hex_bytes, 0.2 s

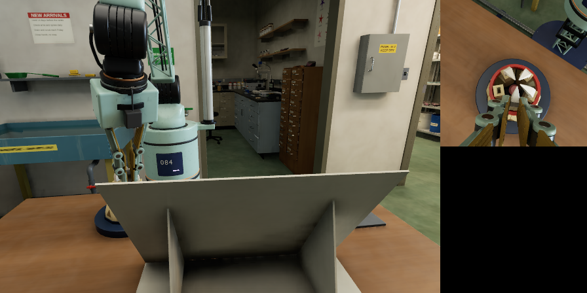R -244 244 580, -19 94 28, 82 0 57, 13. Camera 399, -1 29 96, 100 2 0

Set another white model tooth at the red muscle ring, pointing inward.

7D37FF86B7EA8177F2FFD
